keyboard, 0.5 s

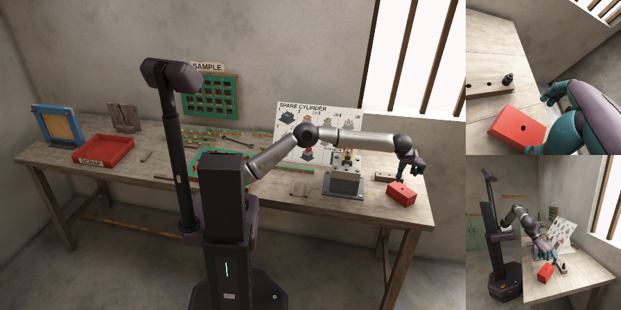R 679 928 1137, 0 100 1, 89 0 45, 74, tips 15 3 124, 24 91 125, 6 91 126, -10 40 66, -21 39 59. Base. Camera 1055, -3 57 82, 100 5 0

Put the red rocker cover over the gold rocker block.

> f11
